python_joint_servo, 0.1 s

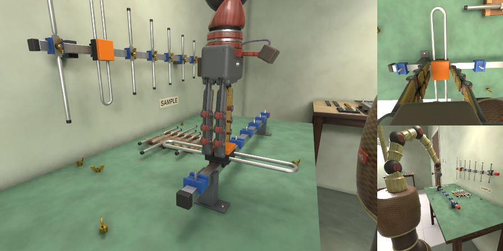R joints -29 20 36 88 0 36 35, 528 281 110, 1 0 -100, -10 -99 0, 54. Torso joints 266. Base. Camera 428 668 246, 39 -88 -26, -92 -40 0
arm.servo_j([-0.512, 0.347, 0.630, 1.528, 0.002, 0.625, 0.612])
arm.gripper.move(0.054)
torso.move(0.266)
base.move(0.000, 0.000, 0.000)

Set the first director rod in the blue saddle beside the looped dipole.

arm.servo_j([-0.509, 0.327, 0.623, 1.537, 0.002, 0.643, 0.605])
